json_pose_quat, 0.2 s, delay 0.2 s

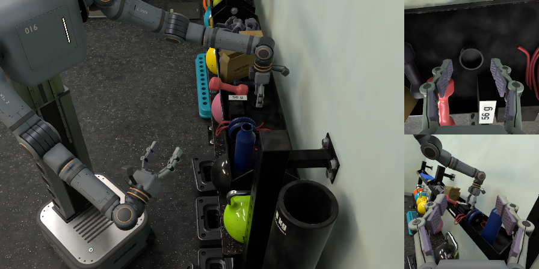R 505 83 1040, -23 93 29, 94 14 31, 80. L 467 605 888, 0 0 -100, 66 -75 0, 64. Camera 1127 -434 1930, -47 51 -72, 73 68 0
{"right": {"position": [0.505, 0.083, 1.040], "rotation": [0.544, -0.285, -0.522, -0.591], "gripper": 0.080}, "left": {"position": [0.467, 0.605, 0.888], "rotation": [0.001, -0.935, -0.354, -0.001], "gripper": 0.064}}

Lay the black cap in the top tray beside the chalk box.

{"right": {"rotation": [0.543, -0.285, -0.523, -0.592]}, "left": {"position": [0.466, 0.605, 0.973], "rotation": [0.000, -0.935, -0.354, -0.001]}}
